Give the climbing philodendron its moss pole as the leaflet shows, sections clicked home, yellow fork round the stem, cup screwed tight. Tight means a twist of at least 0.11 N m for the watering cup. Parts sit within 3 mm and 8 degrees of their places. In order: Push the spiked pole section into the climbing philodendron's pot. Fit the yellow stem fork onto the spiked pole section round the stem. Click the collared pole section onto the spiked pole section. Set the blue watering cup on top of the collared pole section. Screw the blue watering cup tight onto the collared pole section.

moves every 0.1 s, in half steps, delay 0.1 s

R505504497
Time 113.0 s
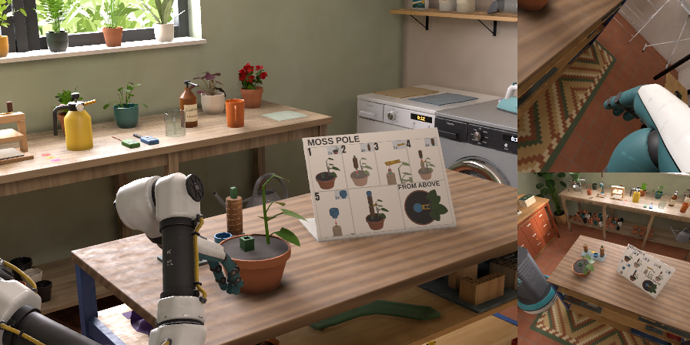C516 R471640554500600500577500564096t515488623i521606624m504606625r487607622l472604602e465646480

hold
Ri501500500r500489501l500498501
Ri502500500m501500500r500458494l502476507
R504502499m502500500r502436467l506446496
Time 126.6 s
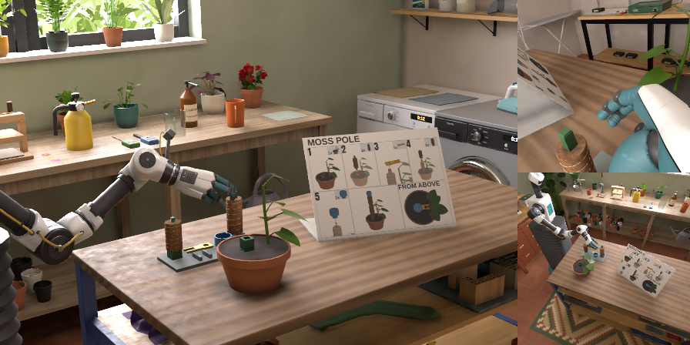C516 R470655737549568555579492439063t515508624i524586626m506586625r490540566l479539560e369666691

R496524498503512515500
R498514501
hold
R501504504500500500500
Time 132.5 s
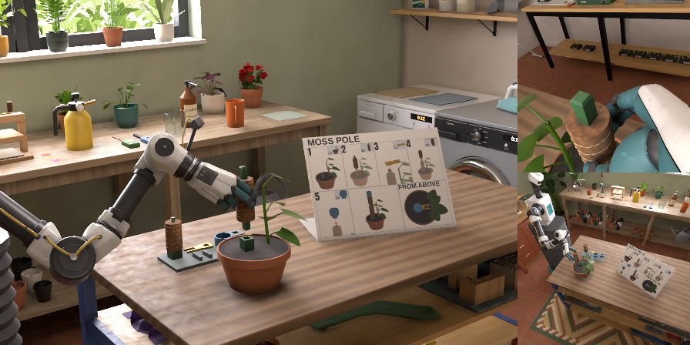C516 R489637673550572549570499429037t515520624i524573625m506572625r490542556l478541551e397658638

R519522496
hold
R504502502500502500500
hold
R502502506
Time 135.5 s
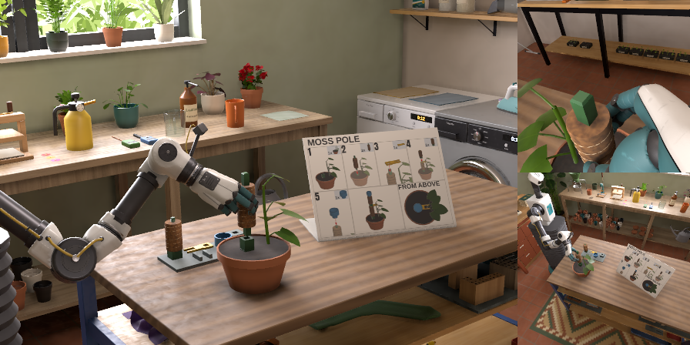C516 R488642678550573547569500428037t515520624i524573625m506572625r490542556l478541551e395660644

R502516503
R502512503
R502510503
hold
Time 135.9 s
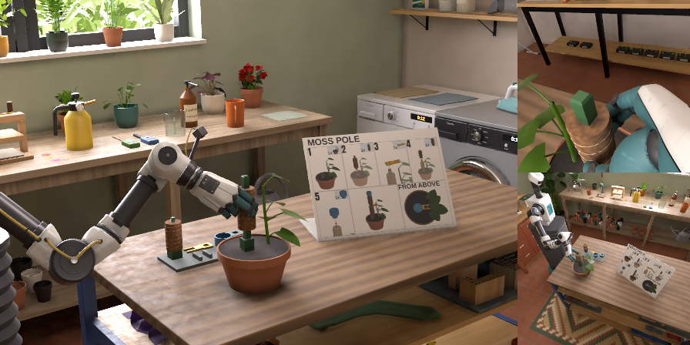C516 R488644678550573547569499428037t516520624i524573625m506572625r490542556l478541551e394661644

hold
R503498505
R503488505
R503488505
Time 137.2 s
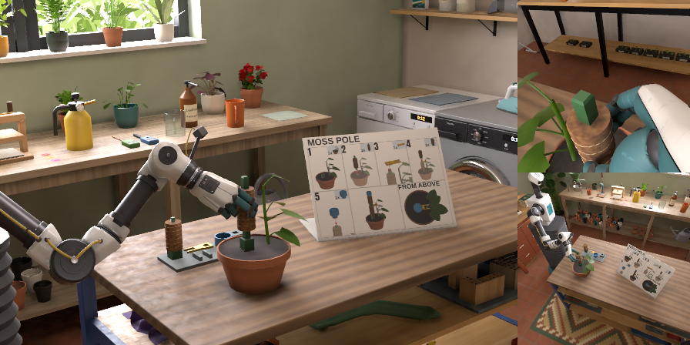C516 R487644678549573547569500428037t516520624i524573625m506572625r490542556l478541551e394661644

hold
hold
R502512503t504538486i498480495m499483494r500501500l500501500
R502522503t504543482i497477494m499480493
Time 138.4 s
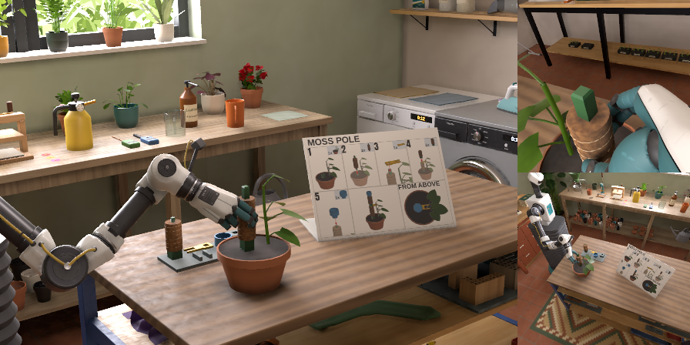C516 R487651678551572547570497429036t518521624i525573625m506571625r490543556l478542551e391664641

R505532504498502504500
hold
hold
R505522504
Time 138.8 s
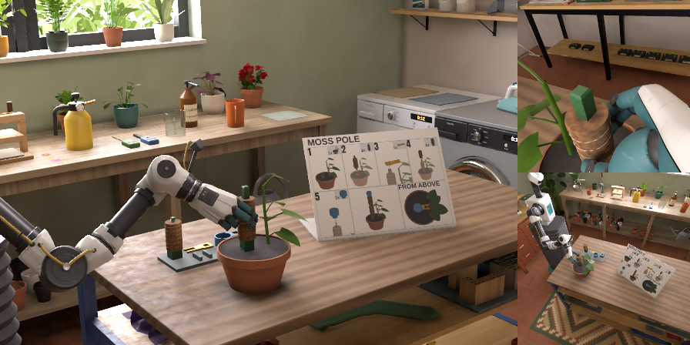C516 R487651678551572547570497428036t519521624i525573625m506571625r490543556l478542551e390664641

R505514504500502507500
R505506504
R502498503
R502494503
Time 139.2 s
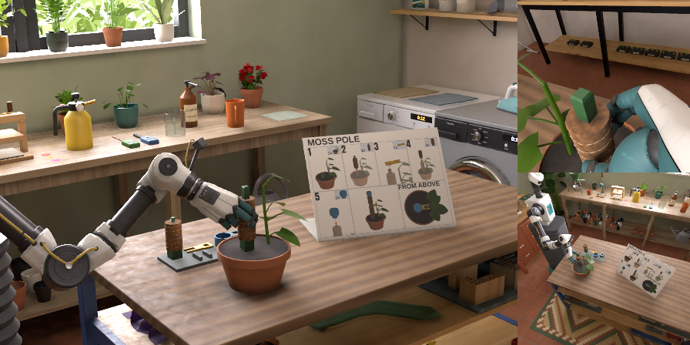C516 R487650678550573547570499428036t517521624i524572625m506571625r490543556l478542551e391664642

R502492503501500502500
hold
Rt505544482i497476493m500478491
hold
hold
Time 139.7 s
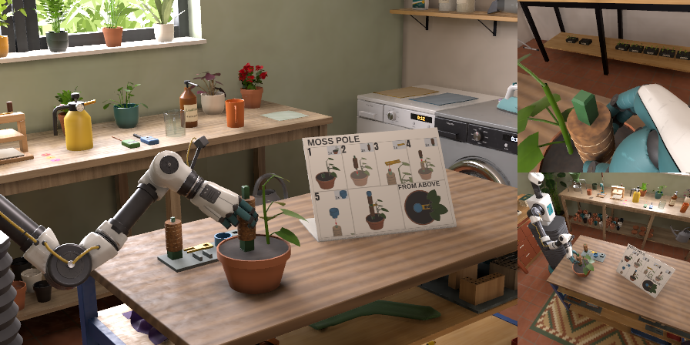C516 R488650678549574547569500428036t516521624i524572625m506571625r490543556l478542551e392663643

R499500506500500500500
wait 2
R501500504
Rt503529491i498485496m499486495
Rt500505499i500497499m500497499
Rt500498500i500502500m500502500
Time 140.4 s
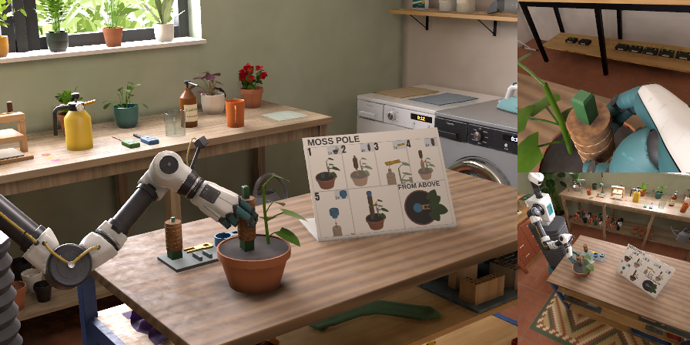C516 R487650678549574546569500428037t516520624i524573626m506572625r490543556l478542551e392663643

Rt500496500i500504500m501503500
Rt500491500i500507500m501507500r500499501l500499501
Rt500489500i499511500m500512500r500499504l500500503
Rt499494500i499507500l501498505
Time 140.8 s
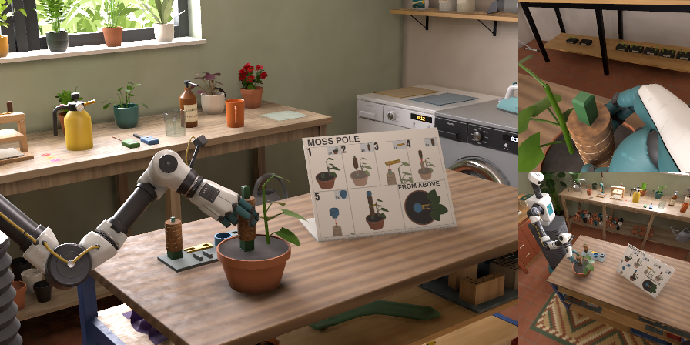C516 R487649679549574547570500428049t516514624i524579626m507577625r490542557l478541552e392663643

Rt499499500i500501500m500503500r500499507l501499503
R499498498l501498504
R488478486m500497500r500499505l501499504
R478456476t500501500i500499500r500500502l501499503
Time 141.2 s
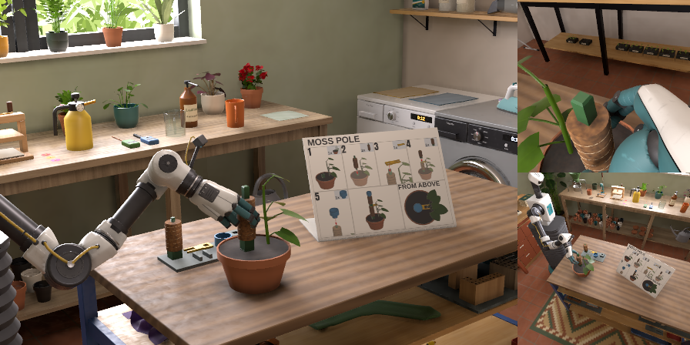C516 R487649678548574547570500428057t515511624i524582626m507583626r490540564l479539557e392663642

R473434472r500500501l500500502
R477426477
R488432489
R497454500
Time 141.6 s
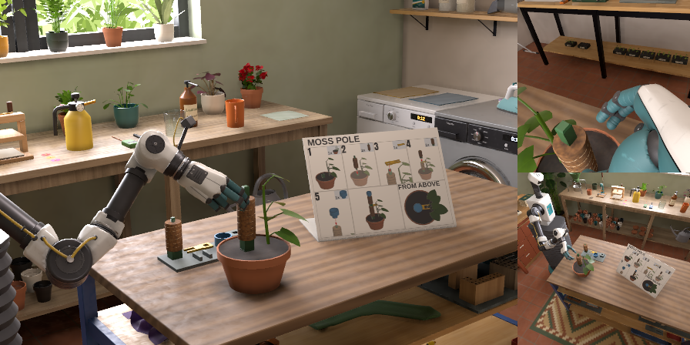C516 R481633671549574547570500428056t515511624i524582626m506582626r490540566l478539559e397656634

R501478504500500500500
hold
hold
hold
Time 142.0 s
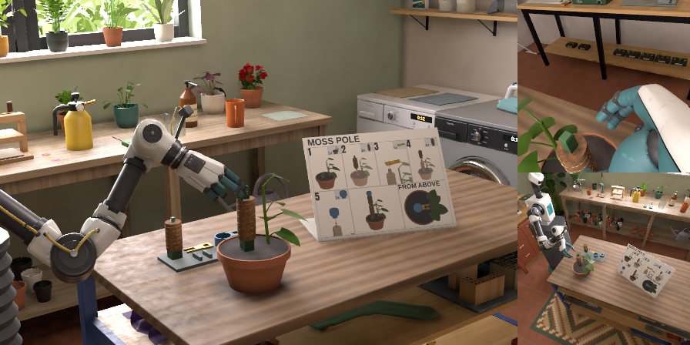C516 R480630671548574547570500428056t515511624i524582626m506582626r490540566l478539559e398655635

R505502507
Rt500496501i498505501m499491496
Rt500488501i496514501m499477485
Rt500481500i494520499m499464463
Rt500481498i494517497m500472457
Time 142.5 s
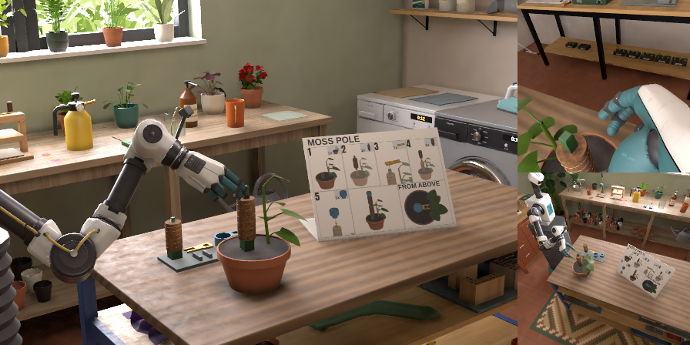C516 R480630671548574547570500428062t515500626i520596627m505558609r490540566l478539559e398655635

Ri495510497m501486469
Rm501497487
Rm501499494
hold
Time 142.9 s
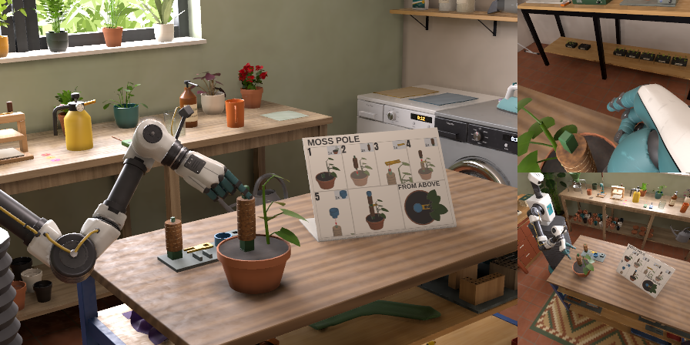C516 R480630671548574547570500428072t515488623i515606624m506543578r490540566l478539560e398655635

R502494506499498498500t500509501i500491502
R495474506492490496500t500511501i500488502
R482460510484480491500t500513500i500487501
R473462517476470487500t500511496i500488494
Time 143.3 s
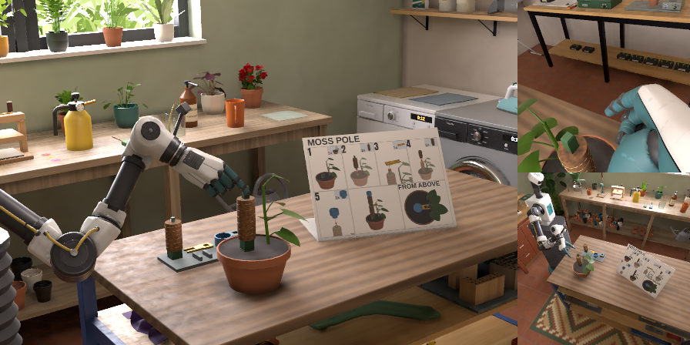C516 R478625671547575546575493434055t515499624i515594626m506543575r490540566l478539560e399653633

R468474527472462488500t500511490i500489489
R468484537469458487500t501513484i501488483
R470492545469458487500t501509486i501490487
R477500550470456489500t500507495i499499499
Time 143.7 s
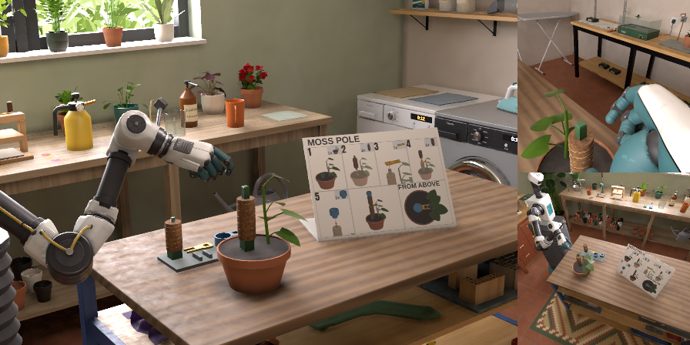C516 R470621677541581542589474463031t516514610i516578609m506543575r490540566l478539560e398653628

R480508555472456488500t499509498i500493499m500500498r500500499l501500499
R483514556472456488500t500503498i500498498m500500499r500500501l501500500
R484518558472456488500i501499496
R488522560475454488500i500501498r500500501l500500501
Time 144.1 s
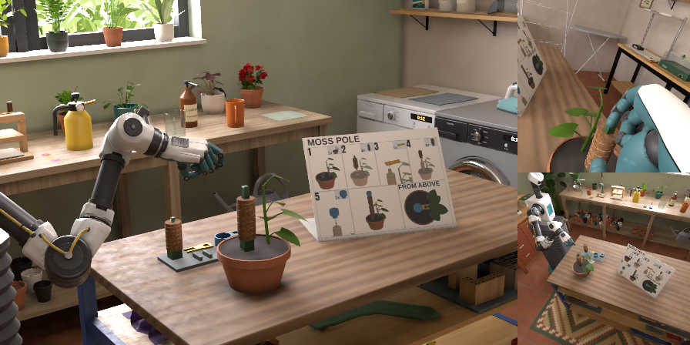C516 R465624687535586536593463500024t516520607i516574608m506543574r490540566l479539559e397655630

R492526562476454490500
R492532562476454490500i500499500
R493534563476454487500
R494538561479454488500
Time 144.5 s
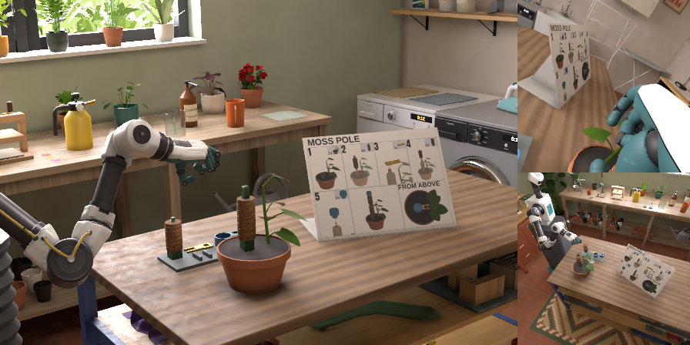C516 R463631699530590531582459539025t516519606i516575607m506543574r490540566l479539560e395659637

R494540558479452488500
R494544558479452488500
R494546558479452488500
R493546553482452488500
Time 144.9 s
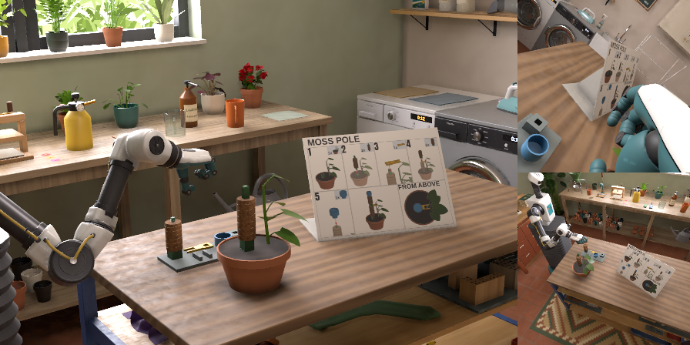C516 R461639709527592527562461568025t516519606i516574607m506543574r490540566l479539560e394661643

R493548549482452488500
R493550546481450487500
R494554543481450487500
R495554538482452485500
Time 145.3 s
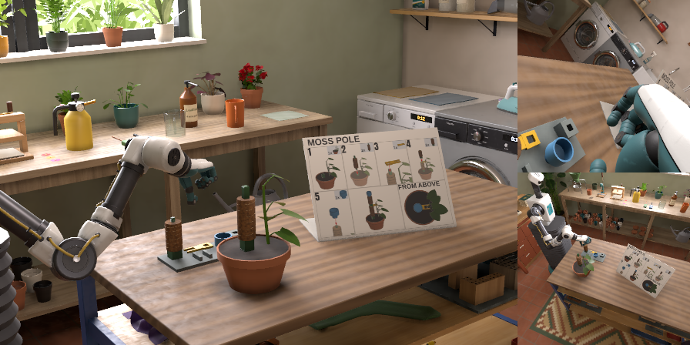C516 R459649719526594524529469591025t516519606i516574607m506543574r490540566l479539560e393662650

R495556535482452485500
R495558535482450485500
R497558534484452487500
R497560534484450487500
